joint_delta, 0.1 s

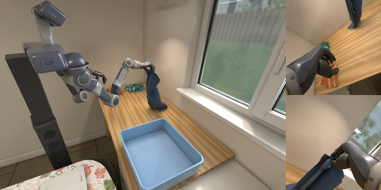R joints -14 44 -4 86 -36 -64 30, 690 -146 1200, 60 -19 -78, 74 -24 62, 0, tips 14 37 124, 22 51 126, 5 51 126, -13 47 122, -28 49 109. L joints -37 22 70 126 12 -106 -47, 409 257 1042, 8 -2 -100, -96 26 -9, 26, tips 15 -27 125, 21 -67 125, 4 -67 125, -13 -67 122, -28 -70 109. Torso joints 692. Base. Camera -101 -907 1542, 60 66 -46, 74 -67 0

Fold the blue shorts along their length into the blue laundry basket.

R489463497534492485509500t505531486i497480491m500490495r500500500l500500500 L500500500500500500500499t500500500i500501500m500500500r500500500l500500500 B500500500
